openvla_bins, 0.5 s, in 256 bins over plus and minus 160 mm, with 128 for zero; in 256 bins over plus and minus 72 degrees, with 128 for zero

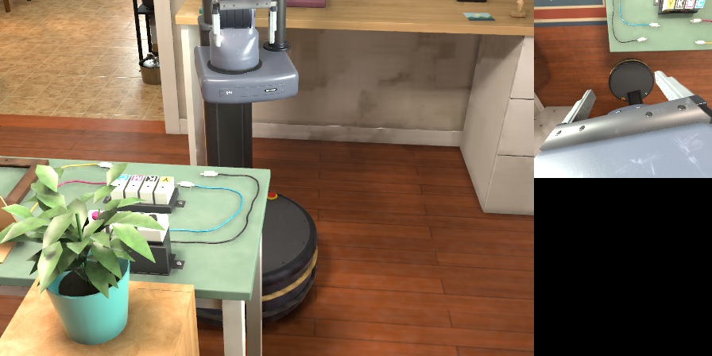R -50 -311 1382, 0 85 53, -98 9 -16, 110. Base. Camera 802, 0 -85 -53

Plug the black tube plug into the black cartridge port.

127 128 128 128 128 128 255 116 62 128
